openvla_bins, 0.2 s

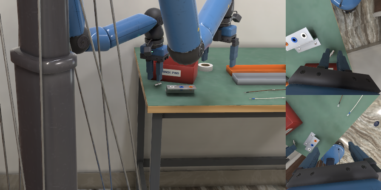R 257 -119 1617, -1 92 39, 82 23 -52, 94. L 45 -69 1777, 3 91 42, -89 -17 43, 26. Camera 1416, 3 -93 -36

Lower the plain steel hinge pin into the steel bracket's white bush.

128 128 128 128 128 128 255 122 132 127 131 170 144 67
